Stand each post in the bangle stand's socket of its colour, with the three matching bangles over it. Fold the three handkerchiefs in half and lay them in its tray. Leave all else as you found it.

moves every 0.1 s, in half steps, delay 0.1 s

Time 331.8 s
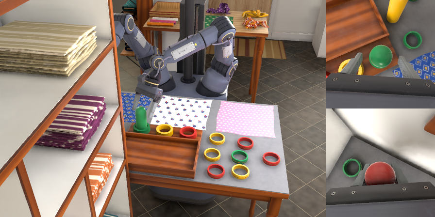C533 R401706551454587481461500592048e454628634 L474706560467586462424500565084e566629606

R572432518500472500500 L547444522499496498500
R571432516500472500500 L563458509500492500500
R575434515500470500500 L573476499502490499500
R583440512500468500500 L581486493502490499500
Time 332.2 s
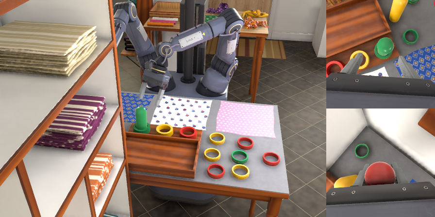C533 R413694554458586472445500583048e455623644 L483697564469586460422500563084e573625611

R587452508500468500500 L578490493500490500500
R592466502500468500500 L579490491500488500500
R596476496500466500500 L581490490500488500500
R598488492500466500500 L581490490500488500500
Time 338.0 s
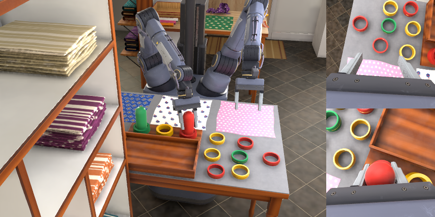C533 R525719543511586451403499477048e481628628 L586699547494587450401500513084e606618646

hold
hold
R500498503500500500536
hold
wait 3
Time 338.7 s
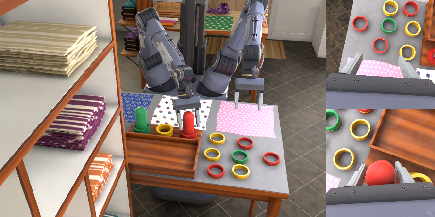C533 R525719543511586451403499477074e481628628 L586699547494586450401500513084e606618646

hold
hold
hold
R494482512
R493462523
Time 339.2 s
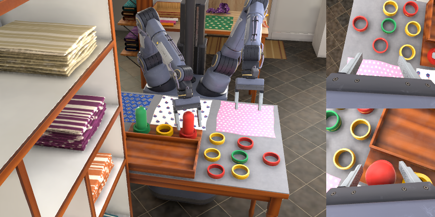C533 R525719543511586451403499477084e481628628 L586699547494587450401500513084e606618646

R493444533
R492434539
R489426544
R482420545
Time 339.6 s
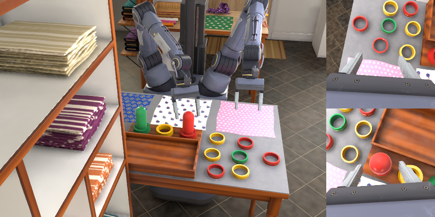C533 R523707550511586451403499477084e477623636 L586699547494587450401500513084e606618646

R459432539500506500500
R435448530500512500500
R415470515502516499500
R404484507502520499500
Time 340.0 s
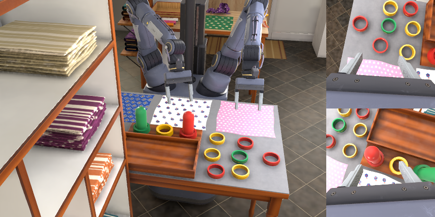C533 R513694557508586450402500483084e470618648 L586699547494587450401500513084e606618646

R401490503500520500500
R397490504501520502500
R398490503500520500500
R398492503500522500500
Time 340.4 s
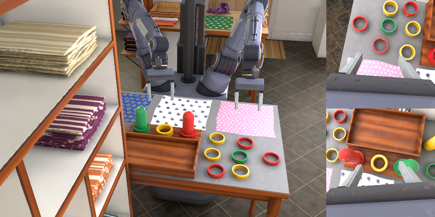C533 R492692558501587450400500497084e462617655 L586699547494586450401500513084e606618646

R402494501500520500500
R402496495500520500500
R401500486500520500500
R403502479500518500500
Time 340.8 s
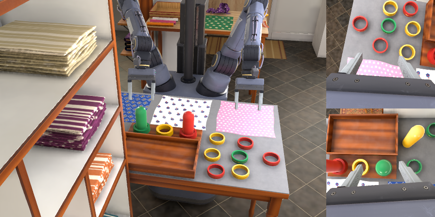C533 R472691557495587450401501512084e458617659 L586699547494586450401500513084e606618646

R405506470501516502500
R412512465500516500500
R425514462498514501500
R432512464498512501500
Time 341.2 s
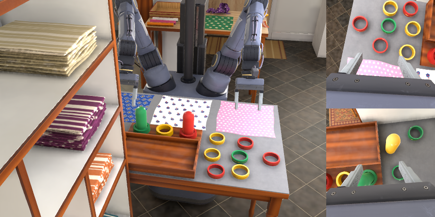C533 R452693550489587452403501524084e456619654 L586699547494586450401500513084e606618646

R448508472498508501500
R460506478500506500500
R479504489
R492500496
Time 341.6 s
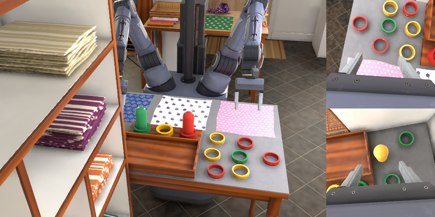C533 R442695544486587453404500529084e454622648 L586699547494586450401500513084e606618646

hold
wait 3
R502498503
hold
hold
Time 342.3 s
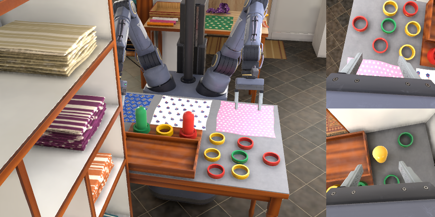C533 R442695544486587452404500529084e454622647 L586699547494586450401500513084e606618646

hold
R499512496500500500486
R496524488
R492536481
R492542476
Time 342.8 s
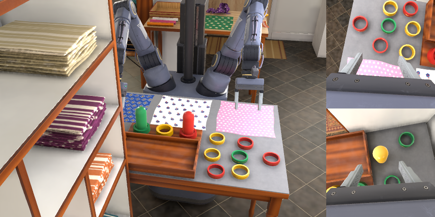C533 R442698543486587453404500529084e454623645 L586699547494586450401500513084e606618646

R492550473
R492554471498502501500
R489554470
R491550472
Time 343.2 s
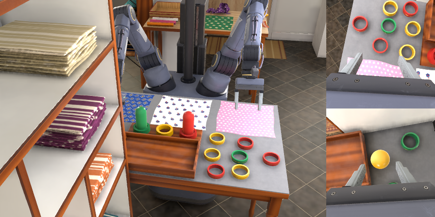C533 R440708537485587453404500530070e454627637 L586699547494586450401500513084e606618646

R492546476
R494540479
R495530484
R497520490
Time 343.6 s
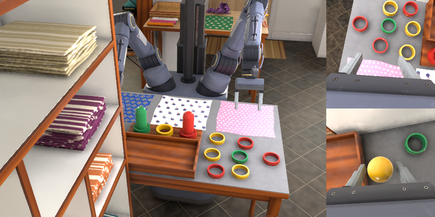C533 R438719531485587453405500530070e454632629 L586699547494586450401500513084e606618646

R498510497
hold
hold
R500498500
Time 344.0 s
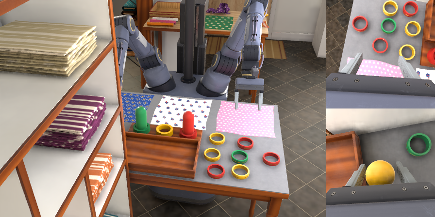C533 R437722529485587452405500530070e454634626 L586699547494586450401500513084e606618647

hold
R501498502500500500460
R500498503500500500460
R500498503500500500460
hold
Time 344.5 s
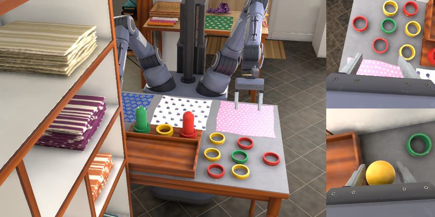C533 R437722529485587452405500530070e454634626 L586699547494586450401500513084e606618646

R501498502500500500460
R501498502500500500460
R501498502499500498490
R498498501499500498490
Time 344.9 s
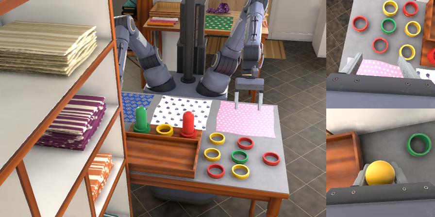C533 R437722529485587453405500530048e454634626 L586699547494586450401500513084e606618646

R498498501500500500490
hold
hold
hold
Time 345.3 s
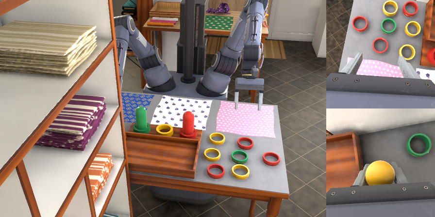C533 R437722529485587452405500530048e453634626 L586699547494586450401500513084e606618646

hold
R501480504
R501460507
R503438510
R503428510
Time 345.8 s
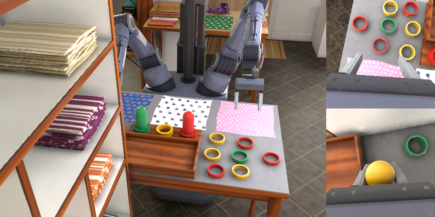C533 R437715530485587452405500530048e454632629 L586699547494586450401500513084e606618647

R504416512
R503410513
R507410515
R515412516498498501500
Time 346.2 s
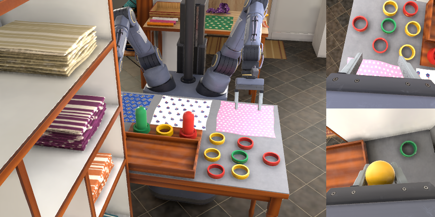C533 R438699532485587452405500530048e454628635 L586699547494586450401500513084e606618646

R536422520500496500500
R556434523500496500500
R575458525500494500500
R585478525500492500500
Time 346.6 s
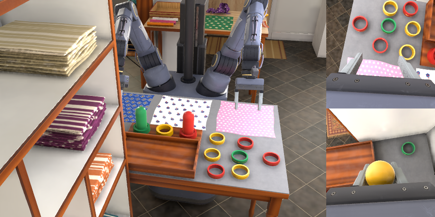C533 R447684536486586452404500527048e456624642 L586699547494587450401500513084e606618646

R588492525500492500500
R590494524500492500500
R590496524500492500500
R592496524500492500500
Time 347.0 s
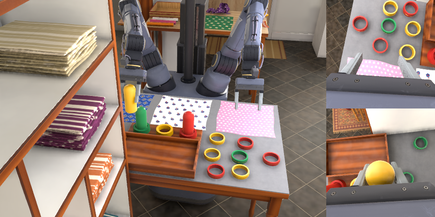C533 R466682541489586451402500522048e461620646 L586699547494587450401500513084e606618646

R592498527500492500500
R589498527500492500500
R588506525502492499500
R583518522502492499500
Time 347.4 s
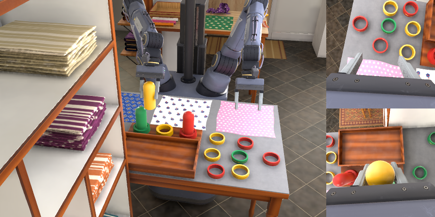C533 R485682546491586450401499516048e465618648 L586699547494587450401500513084e606618646

R566542517500494500500
R545566513500496500500
R522580508
R506582505
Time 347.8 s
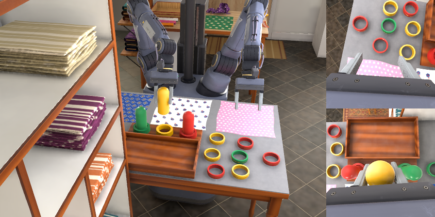C533 R498693549493587451401499512048e470619646 L586699547494587450401500513084e606618646

R500570503
R500560503
R500546503
R498534504
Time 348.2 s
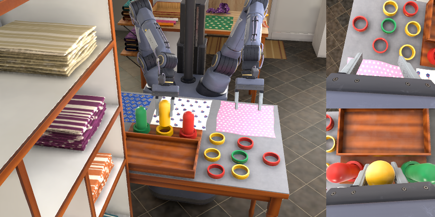C533 R498708549493587451401500512048e473620642 L586699547494586450401500513084e606618646

R498514501
hold
R500498503
hold
